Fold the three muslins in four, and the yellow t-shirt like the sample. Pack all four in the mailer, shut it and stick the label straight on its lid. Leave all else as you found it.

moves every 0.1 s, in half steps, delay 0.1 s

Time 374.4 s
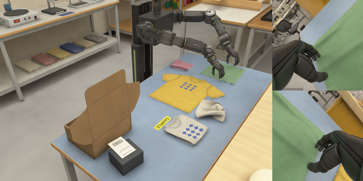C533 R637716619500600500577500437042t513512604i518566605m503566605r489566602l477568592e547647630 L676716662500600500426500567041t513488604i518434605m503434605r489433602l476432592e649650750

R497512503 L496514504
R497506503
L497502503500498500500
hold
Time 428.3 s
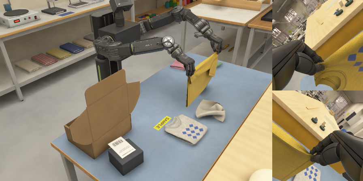C533 R566658529520596482573473437000t513530605i522541605m503544607r489539602l477540592e466635559 L621658592521596482428528563000t513469605i519457606m503459606r490462602l477461592e573624688

R513438488492500491500 L513438488492500491500
R512438489492500491500 L512438489492500491500
R512442489492500491500 L512442489492500491500
R510448490492500491500 L510448490493500490500
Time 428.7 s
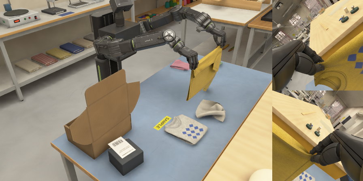C533 R569647526525594478571466438000t513530605i522541605m503544607r489539602l477540592e468631562 L624647589526594477429534562000t513469605i519457606m503459606r490462602l477461592e571622685

R509456495495500491500 L509456495495500491500
R504466496493500493500 L506466497495500494500
R501478499 L501478499496500496500
L500490500
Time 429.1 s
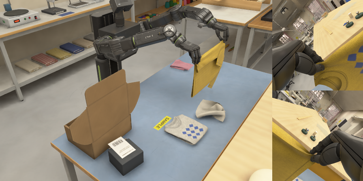C533 R572639525530592474569460440000t513530605i523541605m503544607r489539602l477540592e471629564 L626639588530592474431540561000t513469605i519457606m503459606r490462602l477461592e570621683

hold
hold
hold
hold
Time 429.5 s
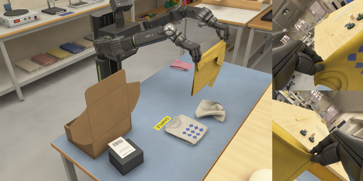C533 R572638524531591473569459440000t513530605i523541605m503544607r489539602l477540592e471629564 L627638587531591473431541560000t513469605i519457606m503459606r490462602l477461592e570620683

hold
hold
hold
hold
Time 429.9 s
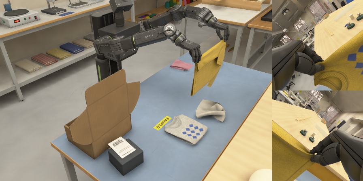C533 R572638524531591473569459440000t513530605i523541605m503544607r489539602l477540592e471629564 L627638587531591473431541560000t513469605i519457606m503459606r490462602l477461592e570620683

hold
hold
R488504511501500501500 L488504511e500494508
R478512521 L477512519501500501500e502490523
R465522530503500503500 L464522531501500504500
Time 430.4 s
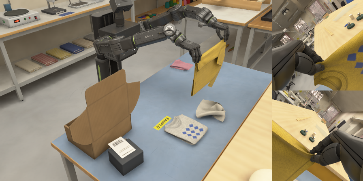C533 R572638525530591473569459440000t513530605i523541605m503544607r489539602l477540592e470629564 L626638587531591473431541560000t513469605i519457606m503459606r490462602l477461592e570620684

R455532537506500503500 L456530538503500506500
R451544541505500506500e448508477 L450544544505500506500
R449554545507500507500e450510479 L449552545507500507500
R449562545508500509500e454514480 L449560545508500509500
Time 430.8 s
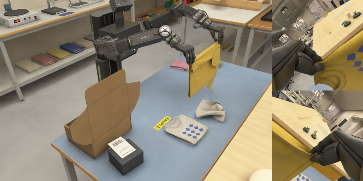C533 R565643531529592475570462439000t513530605i523541605m503544607r489539602l477540592e462630559 L619643593529592474430539561000t513469605i519457606m503459606r490462602l477461592e571618693

R449566545508500509500e458518482 L450564544508500509500
R450566544508500509500 L451566541508500509500
R452566542508500509500 L452566542508500509500
R451566541508498509500 L452566542507500510500
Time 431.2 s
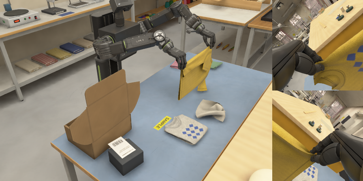C533 R556655539525594479571467438000t513530605i522541605m503544607r489539602l477540592e453633556 L610655601525595479429533562000t513469605i519457606m503459606r490462602l477461592e573619701

R451568541508498509500 L452566542505500509500e508512529
R449568542507500507500 L452566542507500507500
R450566544507500507500 L450566544507500507500
R450566544507500507500 L450566544507500507500
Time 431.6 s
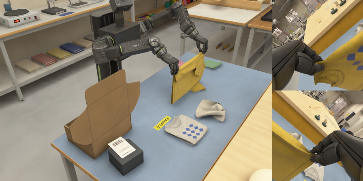C533 R547667546521596483573473437000t513530605i522541605m503544607r489539602l477540592e446637553 L602667609520596482427527563000t513469605i519457606m503459606r490462602l477461592e575621707

R452566542505500509500e476516495 L452566542507500507500
R452568542505500509500 L452566542507500507500
R452566542507500507500 L452566542507500507500e507518516
R452566542507500507500 L451566541505500506500e507518513
